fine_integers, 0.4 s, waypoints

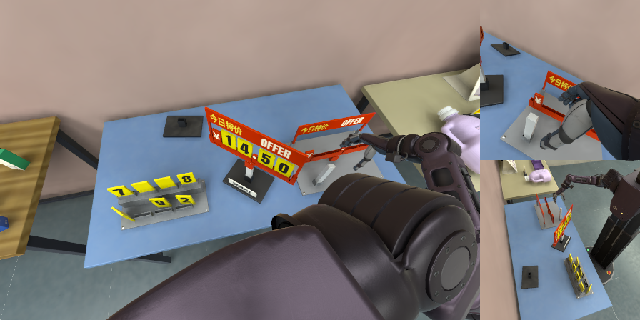R 210 -485 196, 10 32 -94, 95 -30 0, 69, tips 13 -2 105, 18 79 106, 3 81 105, -10 81 102, -24 81 89. Base. Camera 105 -36 735, 42 -24 -87, -50 -87 0
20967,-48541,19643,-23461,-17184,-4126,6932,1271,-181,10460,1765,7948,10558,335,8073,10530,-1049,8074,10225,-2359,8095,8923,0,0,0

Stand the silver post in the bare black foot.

22174,-44934,15170,-23460,-17176,-4143,3953,1269,1304,10464,1763,6729,10564,337,6727,10533,-1048,6539,10225,-2303,6871,9153,0,1,0
